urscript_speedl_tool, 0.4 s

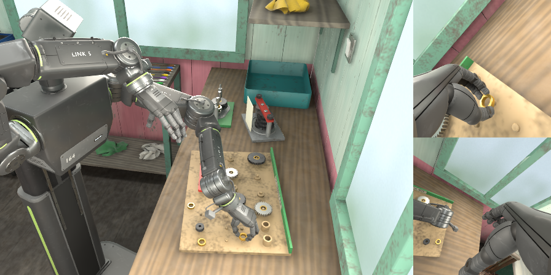R -100 466 699, 0 100 0, 89 0 -46, 81, tips 13 -10 103, 18 89 104, 3 90 105, -11 90 102, -24 88 86. L 116 845 679, 0 100 0, -95 0 30, 19, tips 13 -23 104, 20 -55 105, 5 -55 105, -9 -35 47, -18 -35 43. Base. Camera 883, 0 57 82, 100 0 0

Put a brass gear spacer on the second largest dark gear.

speedl(in_tool([-0.001, 0.000, 0.000, 0.00, 0.00, 0.00]), a=5) # right
rq_move(0) # right
set_thumb([0.000, 0.000, 0.000]) # right
set_index([0.000, 0.000, 0.000]) # right
set_middle([0.000, 0.000, 0.000]) # right
set_ring([0.000, 0.000, 0.000]) # right
set_little([0.000, 0.000, 0.000]) # right
speedl(in_tool([-0.157, 0.061, -0.036, 0.00, 0.00, -0.05]), a=5) # left
rq_move(245) # left
set_thumb([0.000, -0.012, -0.003]) # left
set_index([0.000, 0.008, -0.001]) # left
set_middle([0.000, 0.006, -0.003]) # left
set_ring([0.000, 0.000, 0.000]) # left
set_little([0.000, 0.000, 0.000]) # left
set_base([0.000, 0.000, 0.000])
